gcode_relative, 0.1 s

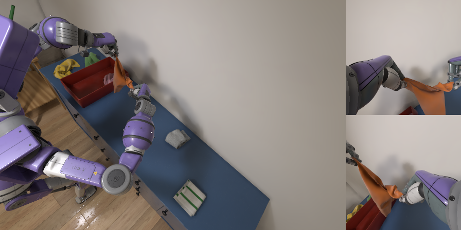R 548 -148 300, -9 81 -58, 99 14 5, 0, tips 14 42 125, 18 52 126, 6 45 63, -10 43 56. L 550 -28 438, 35 -2 -94, -93 12 -34, 0, tips 13 -42 124, 17 -52 126, 7 -45 63, -10 -44 56. Base. Camera 180 -614 1000, 49 26 -83, 67 -73 16

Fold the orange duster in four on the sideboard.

T1 G91 G1 X0.5 Y5.6 Z-0.7 A2.8 B1.1 C0.6 S0.0
T2 G91 G1 X0.4 Y-2.2 Z6.4 A0.5 B-0.4 C0.5 S0.0
